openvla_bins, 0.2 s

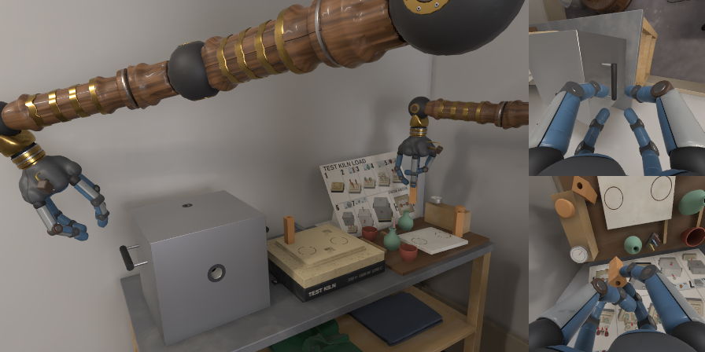R 582 21 1396, 3 96 27, -90 -9 44, 0, tips 0 28 138, 20 0 180, 0 28 179, -20 0 180. L -406 112 838, 44 78 44, -18 56 -81, 47, tips 0 34 179, 34 0 178, 0 -34 178, -34 0 178. Base. Camera 600, -5 -97 -26

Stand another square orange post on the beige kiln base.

98 126 109 128 142 138 0 128 128 128 128 128 128 128 128 128 128 128 128 128 128 128 128 128 128 63 128 128 128 128 128 128 128 128 128 128 128 128 128 128 128
